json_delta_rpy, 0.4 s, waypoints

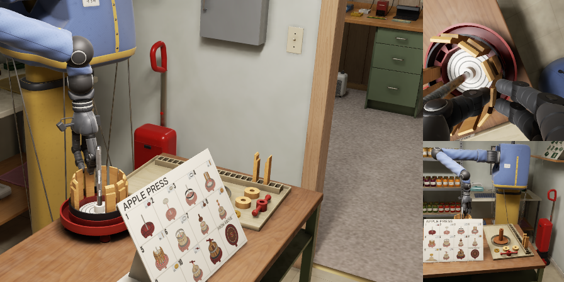R 567 -421 166, 12 -2 -99, -95 28 -12, 3, tips 0 -13 176, 15 12 177, -15 12 178. Camera 1909 -1496 948, -58 72 -37, 77 64 5

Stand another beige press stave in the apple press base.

{"arm": {"position": {"x": -0.3, "y": -0.1, "z": -1.5}, "grip": 0.08, "thumb": {"thumb_x": 0.0, "thumb_y": -4.5, "thumb_z": 0.4}, "index": {"index_x": 0.0, "index_y": 4.3, "index_z": 0.1}, "middle": {"middle_x": 0.0, "middle_y": 4.3, "middle_z": 0.2}}}
